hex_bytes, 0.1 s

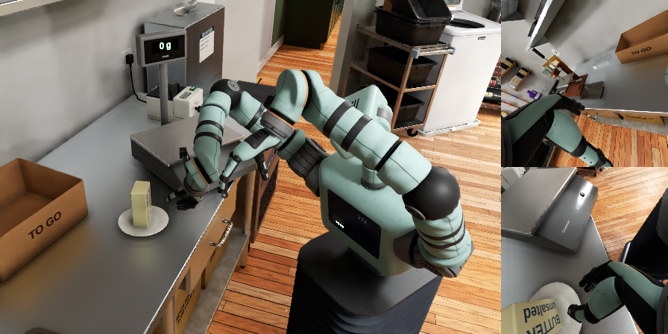R -155 715 941, -78 61 13, 58 63 51, 33, tips 13 17 104, 18 63 105, 3 64 105. L 23 460 680, 0 100 0, 82 0 57, 81, tips 13 10 103, 18 -89 104, 3 -90 105. Camera 1701, 4 53 85, 100 -8 0

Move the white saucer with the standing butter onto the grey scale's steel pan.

7F880D8067D47F78E8AD38008148008007EC8008007EC800800800800800800800000800800800800800800800800800
